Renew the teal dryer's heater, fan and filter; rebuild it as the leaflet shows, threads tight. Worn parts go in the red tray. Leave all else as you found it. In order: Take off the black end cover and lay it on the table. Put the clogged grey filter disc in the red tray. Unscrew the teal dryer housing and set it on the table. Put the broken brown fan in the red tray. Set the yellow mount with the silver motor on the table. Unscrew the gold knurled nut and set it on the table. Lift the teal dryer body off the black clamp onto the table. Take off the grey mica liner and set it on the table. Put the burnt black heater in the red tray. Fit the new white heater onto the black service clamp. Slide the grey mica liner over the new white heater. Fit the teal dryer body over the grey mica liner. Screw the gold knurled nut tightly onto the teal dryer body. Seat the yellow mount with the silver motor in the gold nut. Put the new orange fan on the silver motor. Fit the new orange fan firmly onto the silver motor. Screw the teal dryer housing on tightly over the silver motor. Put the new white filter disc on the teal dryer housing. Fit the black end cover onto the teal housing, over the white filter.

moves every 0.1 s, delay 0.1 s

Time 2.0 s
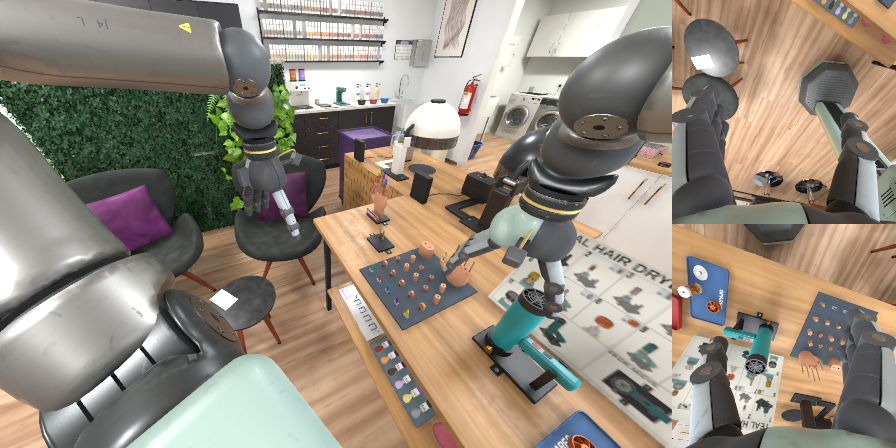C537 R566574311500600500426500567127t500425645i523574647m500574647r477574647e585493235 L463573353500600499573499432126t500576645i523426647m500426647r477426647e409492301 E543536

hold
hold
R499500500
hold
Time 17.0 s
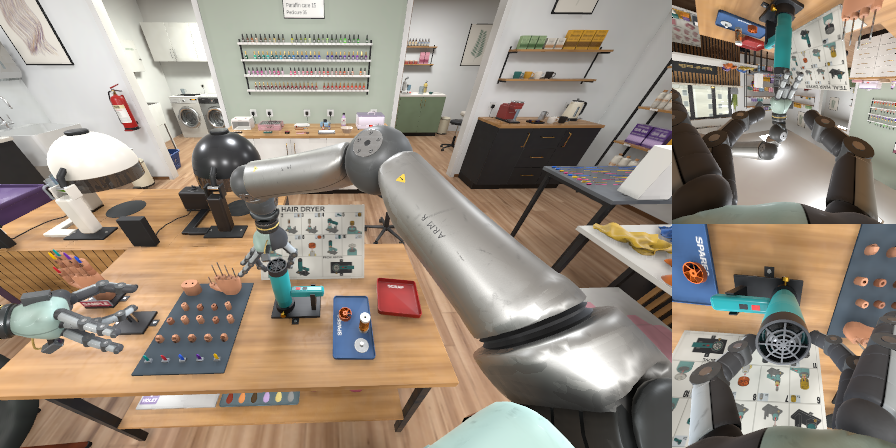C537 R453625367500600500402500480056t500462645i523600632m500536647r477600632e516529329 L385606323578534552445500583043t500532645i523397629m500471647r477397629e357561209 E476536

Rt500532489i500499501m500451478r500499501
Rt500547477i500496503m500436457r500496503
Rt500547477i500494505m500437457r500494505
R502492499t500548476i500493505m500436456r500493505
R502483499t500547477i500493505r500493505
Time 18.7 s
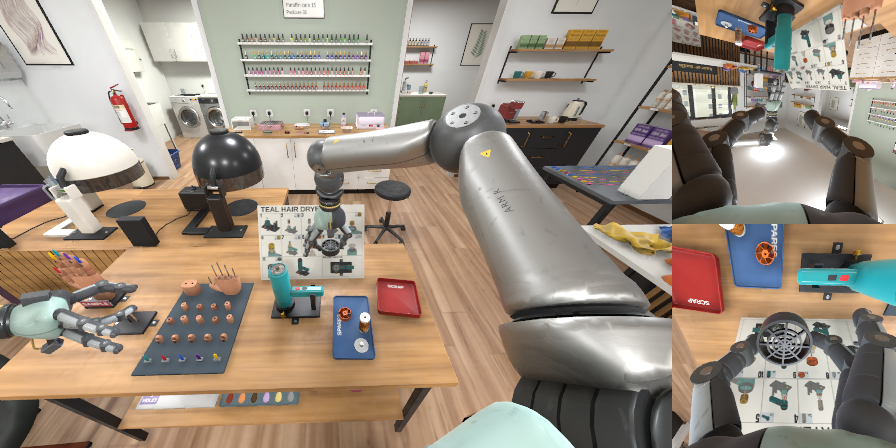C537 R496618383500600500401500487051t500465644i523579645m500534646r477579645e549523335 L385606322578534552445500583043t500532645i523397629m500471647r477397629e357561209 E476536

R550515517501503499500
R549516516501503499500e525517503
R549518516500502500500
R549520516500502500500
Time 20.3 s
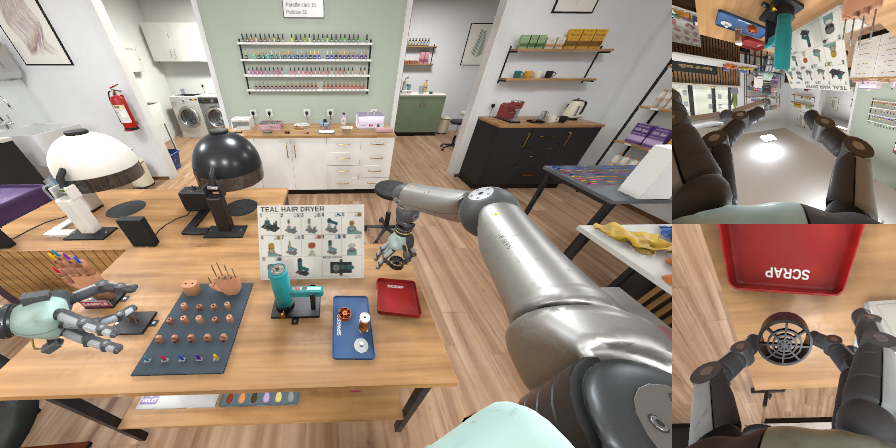C537 R558660406500600500400500496051t500465644i523579645m500534646r477579645e573558338 L385606322578534552445500583043t500532645i523397629m500471647r477397629e357560208 E476536

R501517499
R500516499
R500516499
R501516498
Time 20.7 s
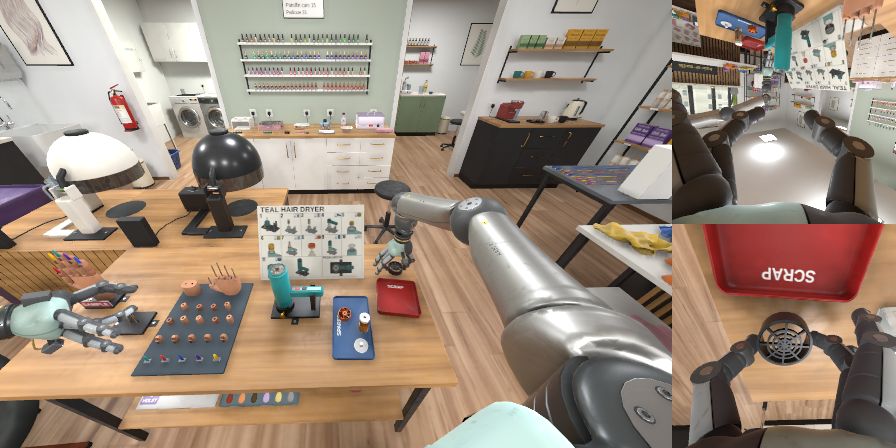C537 R558668406500600500400500496051t500465644i523579645m500534646r477579645e570564338 L385606322578534552445500583043t500532645i523397629m500471647r477397629e357560208 E476536

R501515498
R500514498
R500509498
hold
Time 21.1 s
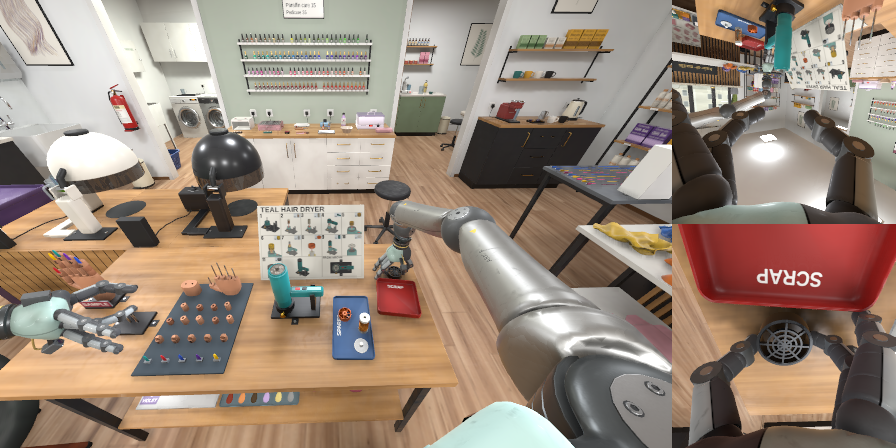C537 R558675406500600500400500496051t500465644i523579645m500534646r477579645e567569338 L385606322578534552445500583043t500532645i523397629m500471647r477397629e357560208 E476536

hold
hold
R501500499t500541483i500499500m500441465r500499500
R502499499t500518496m500470492
Rt500499500i500501500m500500501r500501500
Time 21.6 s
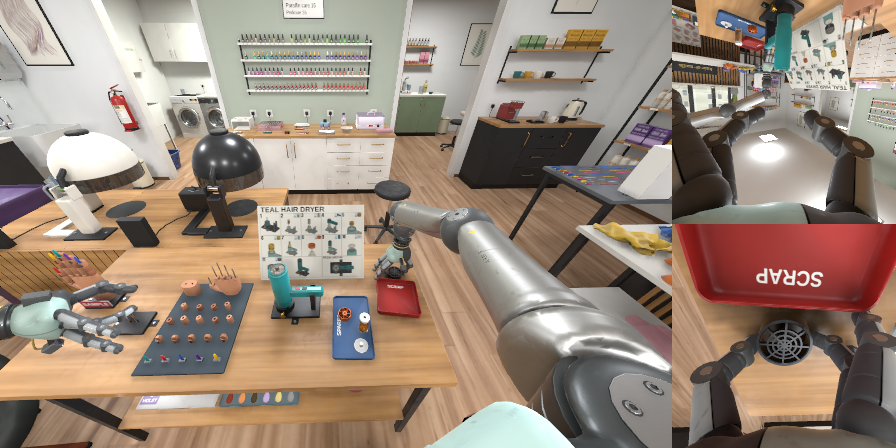C537 R558675407500600500400500496051t500465644i523578645m500534646r477578645e566570339 L385606323578534552445500583043t500532645i523397629m500471647r477397629e357560209 E476536

Ri500501500r500501500
Rm500499500
Rt500500499m500499500
Rt500498500m500501500
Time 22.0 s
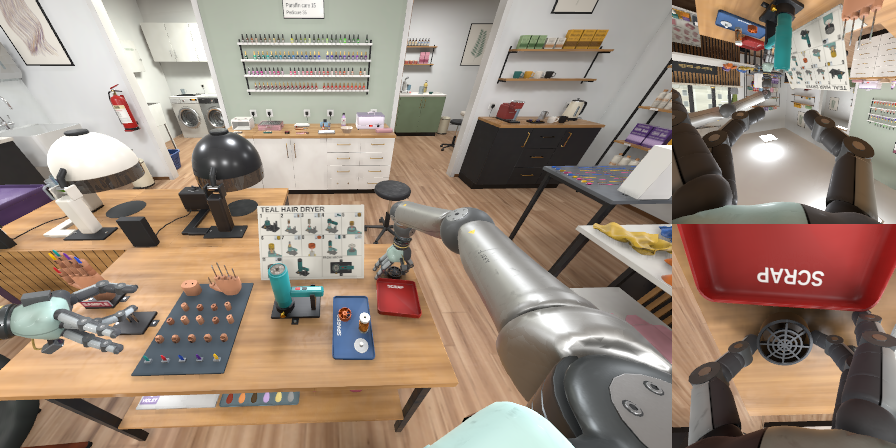C537 R558675407500600500400500496056t500463644i523579645m500537647r477579645e567570338 L385606323578534552445500583043t500532645i523397629m500471647r477397629e357560209 E476536

R501498498t500494500i500505497m500505499r500505497
R501491498t500492501i500513492m500507500r500513492
R500481499i500514492r500514492
R500472499t500496500i500514491m500503500r500516490
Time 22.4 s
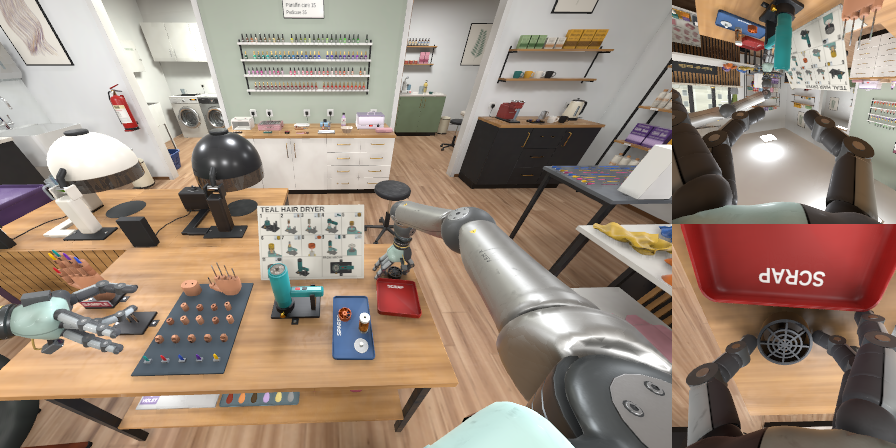C537 R558674406500600500400500496065t500459644i523583643m500541646r477583642e567569338 L385606322578534552445500583043t500532645i523397629m500471647r477397629e357560208 E476536

R500468498t500499500i500512492r500511492
R499464498i500509493r500508493
R497463497499499500500i500506495r500505496
R489459494500498500500
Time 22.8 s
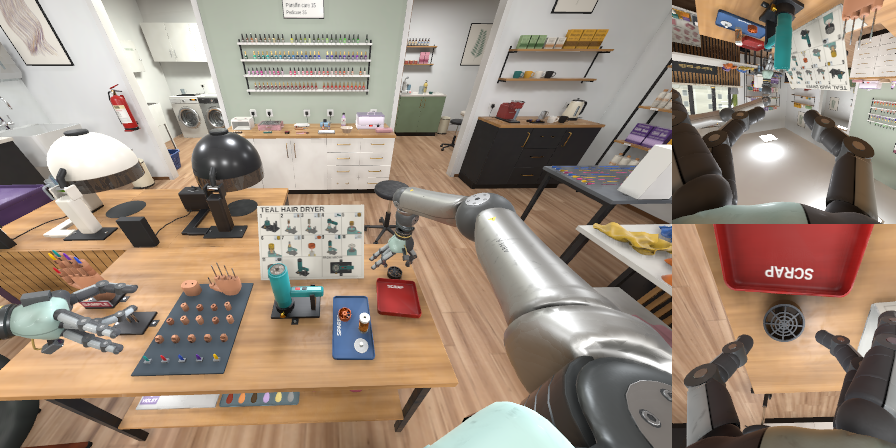C537 R558661407500600500400500496071t500455645i523599632m500543646r477599632e573560338 L385606322578534552445500583043t500532645i523397629m500471647r477397629e357560208 E476536

R479456491500497500500i500502498e505472499
R470457487500496500500e499474499
R463462485499496500500e494479500
R458467483499495500500e487482502
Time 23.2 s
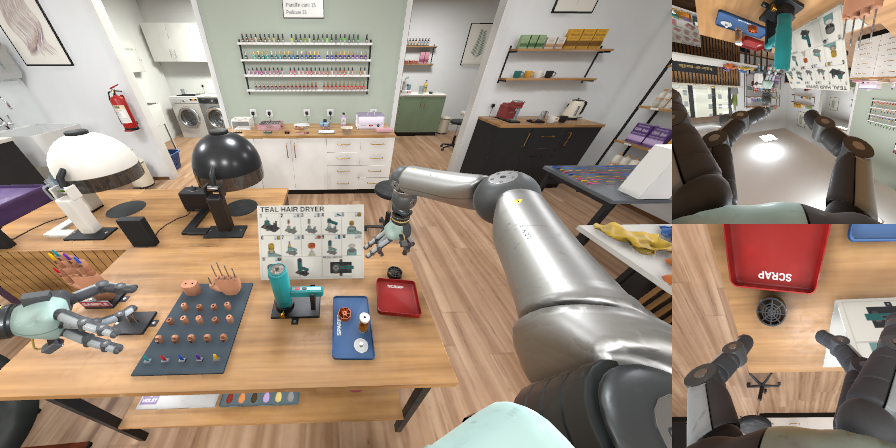C537 R550643403500600501400500492071t500455645i523602629m500543646r477602630e576548337 L385606322578534552445500583043t500532645i523397629m500471647r477397629e357560208 E476536

R455472483499495500500r500500499e483481502
R453476483500495500500e479480502
R452478482500494500500r500501499e476482502
R452480481500494501500e473482502
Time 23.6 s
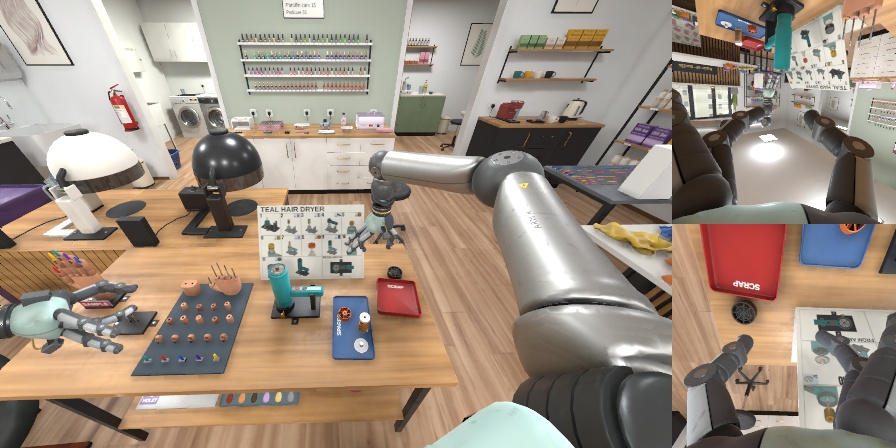C537 R533631397500600500401500486071t500455645i523603629m500543646r477601630e572540337 L385606323578534552445500583043t500532645i523397629m500471647r477397629e357560209 E476536

R452482481500494501500e471484502
R451484481499494500500e467490502
R452487481499494500500e465488500
R450488481500494501500e463486498
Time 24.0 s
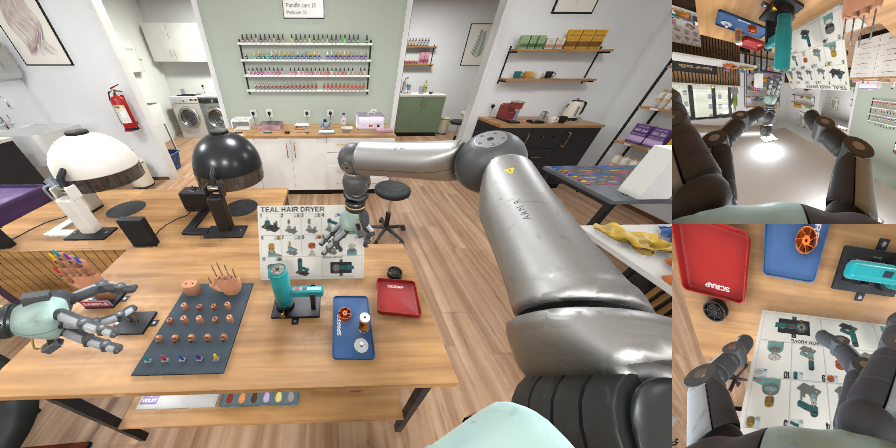C537 R509622388500600500403500475071t500455645i523603629m500543646r477603629e561533338 L385606323578534552445500583043t500532645i523397629m500471647r477397629e357560209 E476536

R451488481500494501500e461490498
R451490480500494500500
R451491481500494500500
R450493481500493501500
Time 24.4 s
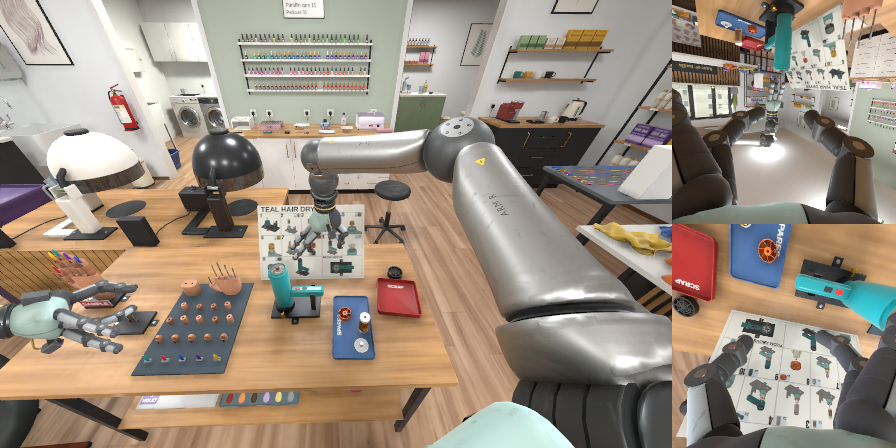C537 R487618380500600500406500467071t500455645i523603629m500543646r477603629e546528336 L385606322578534552445500583043t500532645i523397629m500471647r477397629e357560209 E476536

R451494481500493501500
R452496481500494500500e454500488
R455498482500495500500e454497484
R463501485500495501500e461500486
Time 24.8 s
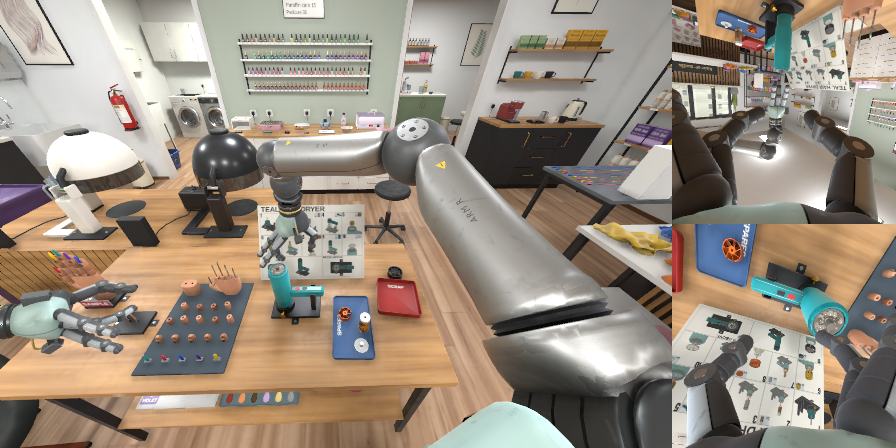C537 R465616372500600500409500458071t500455645i523603629m500543646r477603629e528527333 L385606322578534552445500583043t500532645i523397629m500471647r477397629e357560208 E476536

R474504489500497501500
R488504494
R498501498
hold
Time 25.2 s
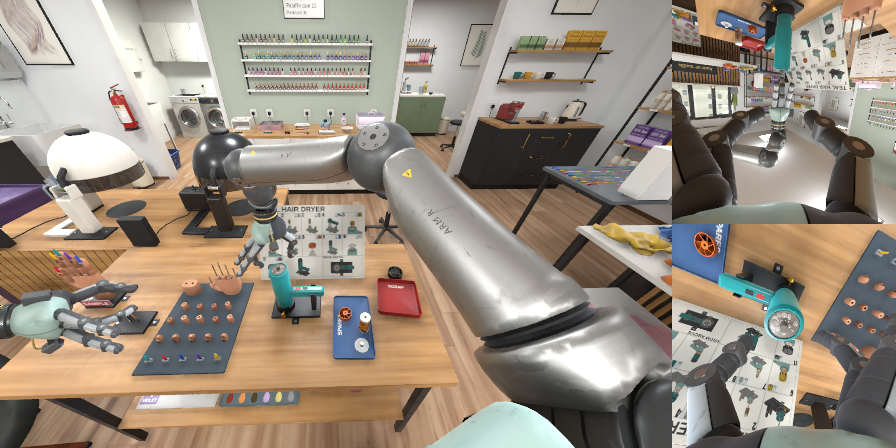C537 R453617367500600500412500453071t500455645i523603629m500543646r477603629e516528329 L385606323578534552445500583043t500532645i523397629m500471647r477397629e358560209 E476536

hold
hold
R502499499500499500500
R502500499t500504500m500496500
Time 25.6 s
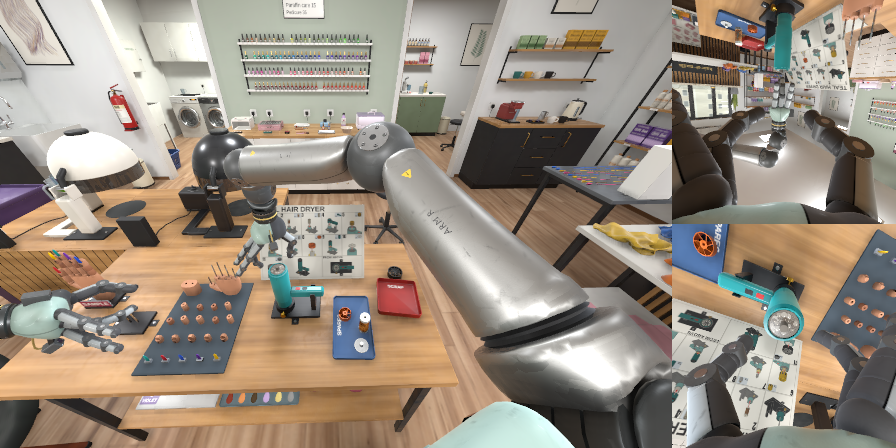C537 R453617367500600500412500453071t500455645i523603629m500543646r477603629e516528329 L385606323578534552445500583043t500532645i523397629m500471647r477397629e357560209 E476536

R502501499t500507500m500493500
R502502499t500510500m500490500
Rt500512500m500489500
R502501499t500512500m500488500
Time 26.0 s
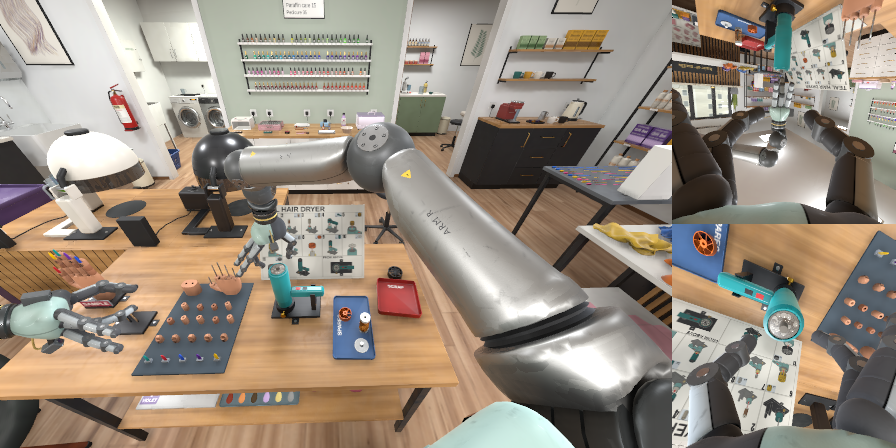C537 R453617367500600500412500453060t500460645i523603629m500538646r477603629e516528329 L385606323578534552445500583043t500532645i523397629m500471647r477397629e357560209 E476536

R501501499t500512500m500488500
R501502499t500512500m500488500
R502502499t500505499i500499501m500492498r500499501
R502502499t500520493i500495504m500471488r500496504
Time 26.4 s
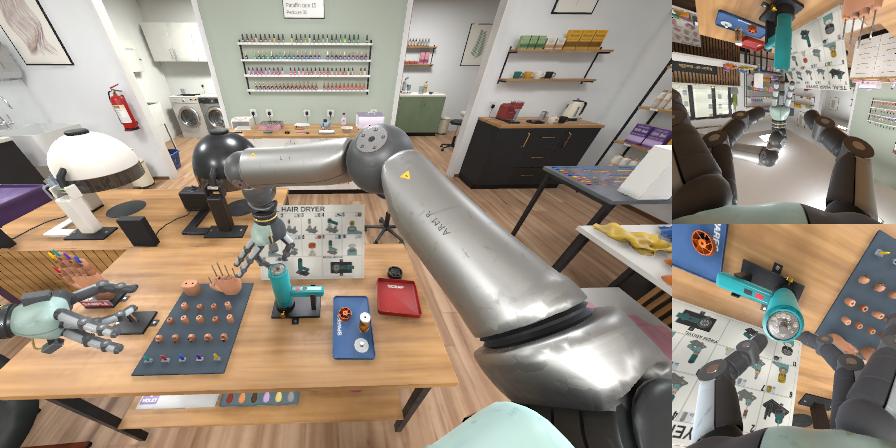C537 R453618367500600500412500453033t500474645i523603629m500524647r477603629e516529329 L385606323578534552445500583043t500532645i523397629m500471647r477397629e357560209 E476536

R502501499t500501500i500501500m500499500r500499500
R501501499t500503500i500501499m500498501
R501502499t500496503m500512506r500502498
R502502499t500498502
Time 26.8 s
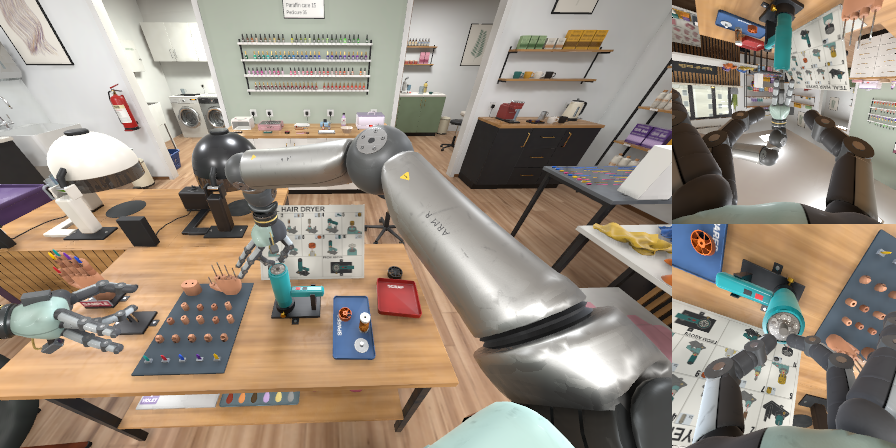C537 R453619367500600500412500453014t500482643i523601630m500513644r477600631e516529329 L385606323578534552445500583043t500532645i523397629m500471647r477397629e357560209 E476536

R502501499
R502503499
R502506499
R502507499
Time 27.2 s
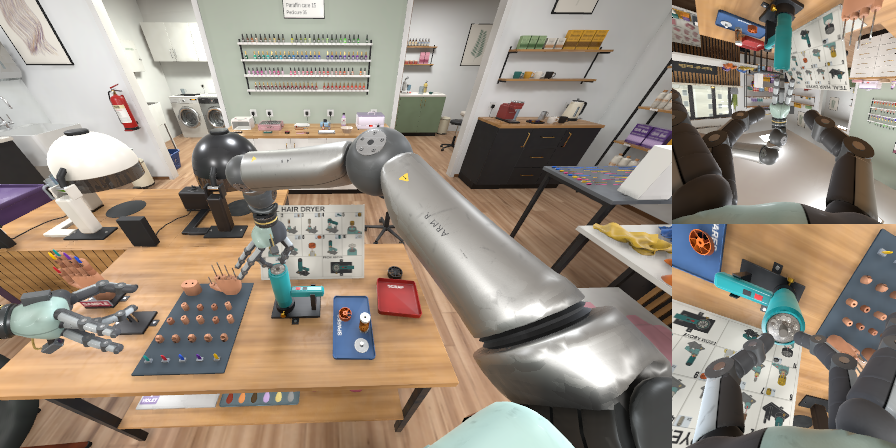C537 R453621367500600500412500453022t500480645i523602629m500519647r477602629e516530329 L385606323578534552445500583043t500532645i523397629m500471647r477397629e357560209 E476536

R501507499
R501506499
hold
hold
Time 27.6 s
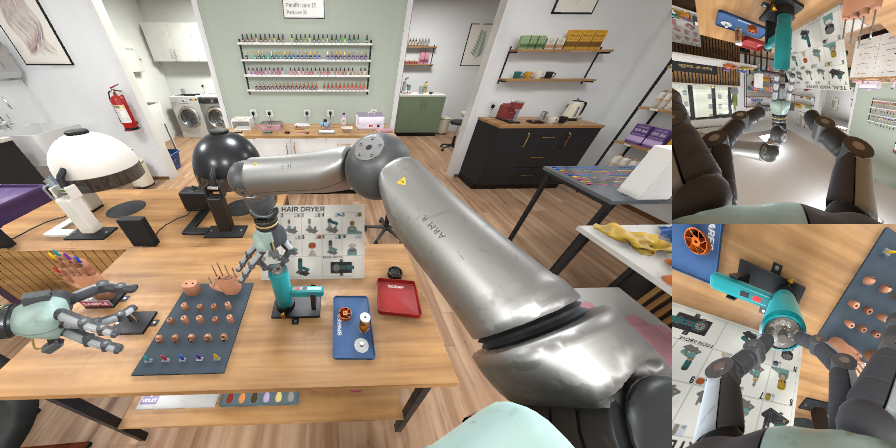C537 R452624367500600499412500453022t500479645i523602629m500519647r477602629e516532330 L385606323578534552445500583043t500532645i523397629m500471647r477397629e357560209 E476536

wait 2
Rt500502500m500498500
R502499499t500505500m500494500
Rt500505500
Rt500505500m500494500
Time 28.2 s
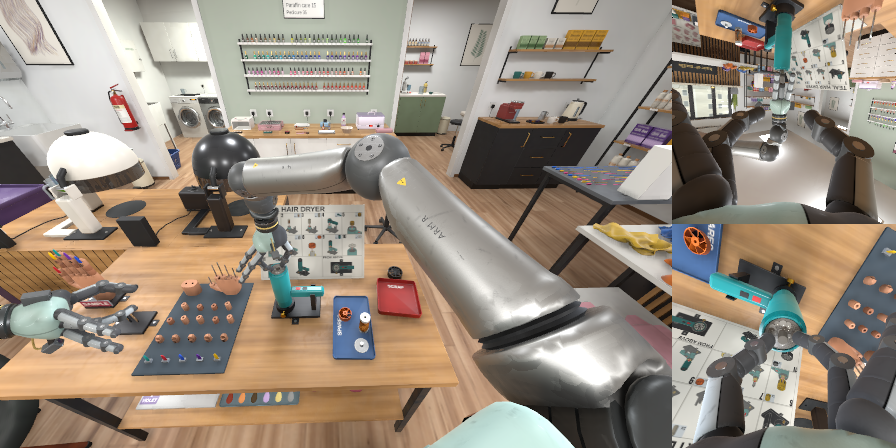C537 R452624367500600500412500453017t500482645i523602629m500516647r477602629e516532330 L385606323578534552445500583043t500532645i523397629m500471647r477397629e357560209 E476536

Rt500505500m500495500
Rt500502499m500497499
Rt500506498i500498502m500490496r500498502
Rt500510495i500494505m500484492r500494505
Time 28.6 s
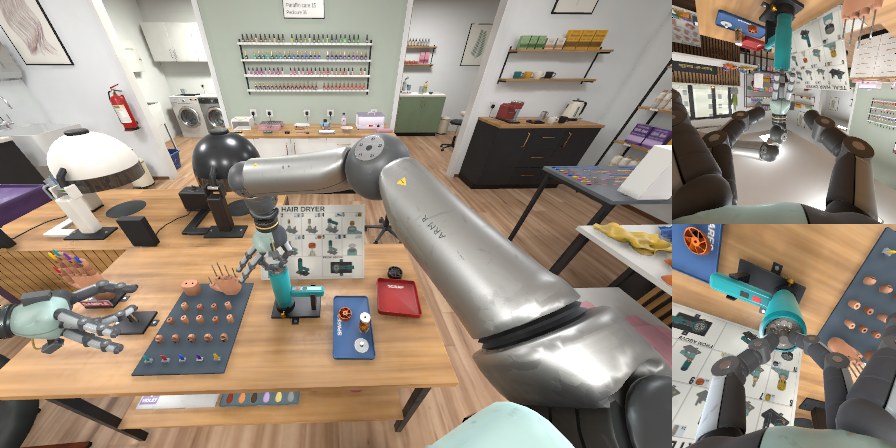C537 R452624367500600500412500453009t500485645i523602629m500512647r477602629e516532330 L385606323578534552445500583043t500532645i523397629m500471647r477397629e357560209 E476536

R502498499t500513495m500481491r500494505
R502489499t500512495i500494505r500494505
R504480499i500494505r500494505
R513479499501501500500i500493505r500493505
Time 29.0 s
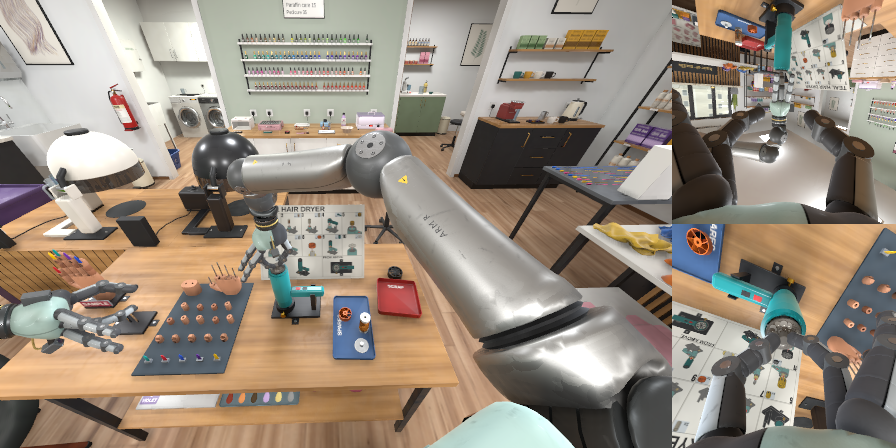C537 R453621367500600500412500453006t500487644i523596635m500511646r477596635e516531329 L385606322578534552445500583043t500532645i523397629m500471647r477397629e358560208 E476536

R526483498500502500500i500493505r500493505
R540490498500503500500i500493504r500493504
R550498498500503500500i500493504r500493504e547490510
R554505497499504500500
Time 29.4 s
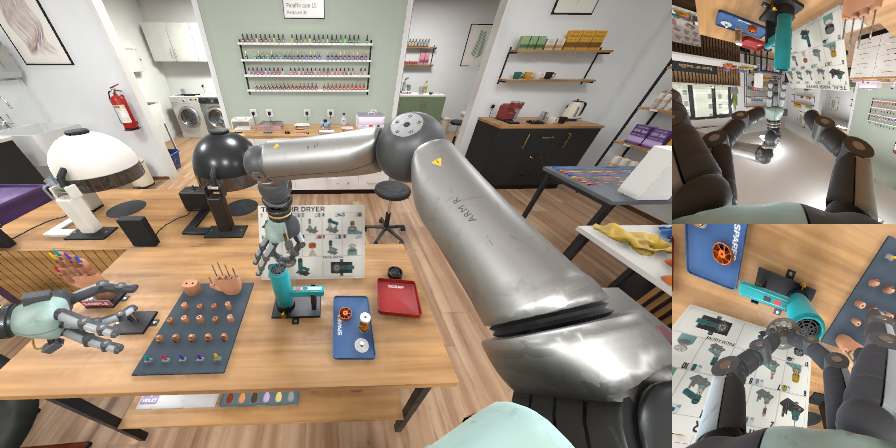C537 R465615367500600501410500456006t500487644i523588640m500511646r477588640e528525332 L385606323578534552445500583043t500532645i523397629m500471647r477397629e358560209 E476536

R555509497499504500500i500494503r500494503
R555512497500504500500
R554514497500504500500i500495502r500495502
R553516497500503500500
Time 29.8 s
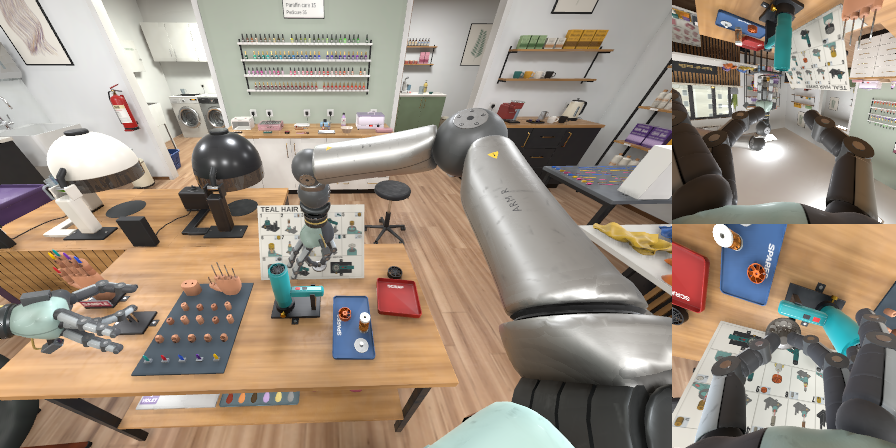C537 R488620366500600500408500461006t500487644i523581644m500511646r477581644e550525336 L385606323578534552445500583043t500532645i523397629m500471647r477397629e357560209 E476536

R553517498500503500500i500497501r500497501e541508498
R552519498500504500500e539509496
R552520497499504499500e539510494
R552522497499503499500e538514493
